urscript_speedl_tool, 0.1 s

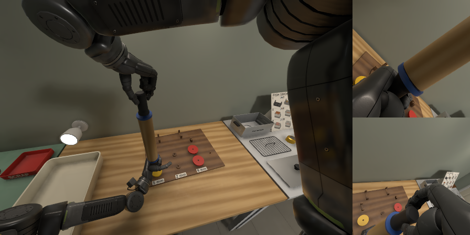R -107 167 328, -1 100 6, 56 -4 83, 24, tips 15 27 124, 24 66 125, 7 65 125, -10 43 56, -22 41 51. L -55 516 366, 86 -7 50, 50 2 -86, 12, tips 7 -4 123, 20 -28 77, 5 -33 71, -9 -31 67, -19 -30 65. Base. Head -15 36. Camera 647, 0 59 80, 100 0 0

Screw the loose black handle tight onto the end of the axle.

speedl(in_tool([0.000, -0.008, 0.001, -0.03, -0.05, 0.94]), a=5) # right
rq_move(233) # right
set_thumb([0.000, 0.000, 0.000]) # right
set_index([0.000, 0.000, 0.000]) # right
set_middle([0.000, 0.000, 0.000]) # right
set_ring([0.000, 0.000, 0.000]) # right
set_little([0.000, 0.000, 0.000]) # right
speedl(in_tool([-0.001, -0.003, -0.002, 0.00, 0.00, 0.00]), a=5) # left
rq_move(221) # left
set_thumb([0.000, 0.000, 0.000]) # left
set_index([0.000, 0.000, 0.000]) # left
set_middle([0.000, 0.000, 0.000]) # left
set_ring([0.000, 0.000, 0.000]) # left
set_little([0.000, 0.000, 0.000]) # left
set_base([0.000, 0.000, 0.00])
set_head([0.00, 0.00])
